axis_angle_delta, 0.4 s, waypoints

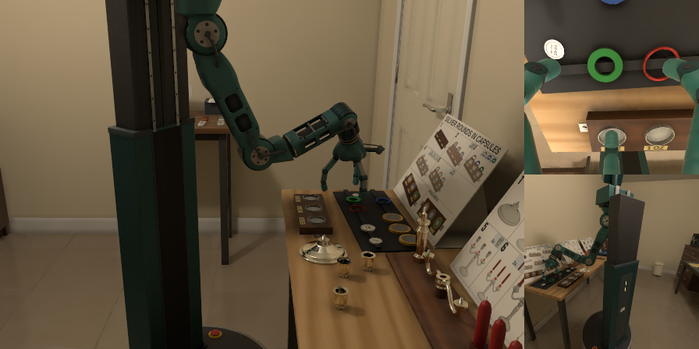R 316 371 62, 0 0 -100, 7 -100 0, 119, tips 0 -68 153, 59 34 153, -59 34 153. Base. Camera 968 -994 602, -55 77 -32, 81 58 0

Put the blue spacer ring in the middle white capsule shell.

position: 7.5 5.0 -1.4; rotation: 0.71 -0.70 -0.03 0.4; gripper: 9.2; thumb: 0.0 1.0 0.0; index: -1.5 -0.8 0.0; middle: 1.5 -0.8 0.0
base: 0.0 0.0 0.0
